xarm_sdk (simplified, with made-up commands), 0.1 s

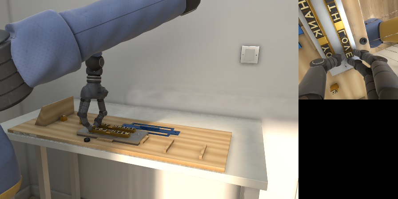R 601 -48 59, -17 -2 -99, -94 31 15, 9, tips 0 -18 176, 15 20 178, -15 7 177. Base. Camera -232 -723 447, 87 42 -26, 44 -90 1
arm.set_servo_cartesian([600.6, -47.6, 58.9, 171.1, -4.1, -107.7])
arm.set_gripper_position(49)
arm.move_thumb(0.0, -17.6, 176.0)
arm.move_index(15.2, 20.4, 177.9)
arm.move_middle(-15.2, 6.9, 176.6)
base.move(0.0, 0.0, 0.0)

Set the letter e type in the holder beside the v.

arm.set_servo_cartesian([599.2, -47.2, 57.7, 174.4, -2.8, -107.9])
arm.set_gripper_position(0)
arm.move_thumb(0.0, -14.5, 174.9)
arm.move_index(15.2, 15.9, 176.7)
arm.move_middle(-15.2, 7.5, 176.3)
